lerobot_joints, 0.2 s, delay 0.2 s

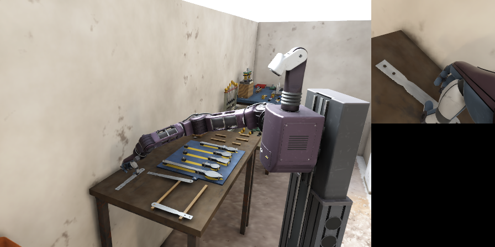R joints 74 26 -87 55 46 -61 68, 679 -207 846, 0 0 -100, 90 -44 0, 20, tips 13 16 90, 14 62 91, 5 37 62, -9 34 55, -18 33 50. Torso joints 645. Base. Camera 452 850 1462, -3 -95 -32, -100 3 1
{"j1.pos": 74.3, "j2.pos": 26.3, "j3.pos": -86.6, "j4.pos": 55.0, "j5.pos": 45.6, "j6.pos": -61.1, "j7.pos": 67.8, "grip.pos": 25, "thumb_x.pos": 13.3, "thumb_y.pos": 16.5, "thumb_z.pos": 90.3, "index_x.pos": 13.6, "index_y.pos": 62.3, "index_z.pos": 91.3, "middle_x.pos": 5.5, "middle_y.pos": 36.8, "middle_z.pos": 62.1, "ring_x.pos": -8.5, "ring_y.pos": 34.2, "ring_z.pos": 55.3, "little_x.pos": -17.7, "little_y.pos": 32.8, "little_z.pos": 49.8, "t1.pos": 644.7, "forward.pos": 0.0, "left.pos": 0.0, "turn_left.pos": 0.0}

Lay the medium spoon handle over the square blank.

{"j1.pos": 72.4, "j2.pos": 25.6, "j3.pos": -86.5, "j4.pos": 52.8, "j5.pos": 44.7, "j6.pos": -58.7, "j7.pos": 67.8, "grip.pos": 24, "thumb_x.pos": 13.3, "thumb_y.pos": 17.5, "thumb_z.pos": 90.3, "index_x.pos": 13.6, "index_y.pos": 61.3, "index_z.pos": 91.3, "middle_x.pos": 5.5, "middle_y.pos": 36.3, "middle_z.pos": 61.4, "ring_x.pos": -8.6, "ring_y.pos": 34.2, "ring_z.pos": 54.5, "little_x.pos": -17.3, "little_y.pos": 32.9, "little_z.pos": 49.6, "t1.pos": 644.7, "forward.pos": 0.0, "left.pos": 0.0, "turn_left.pos": 0.0}
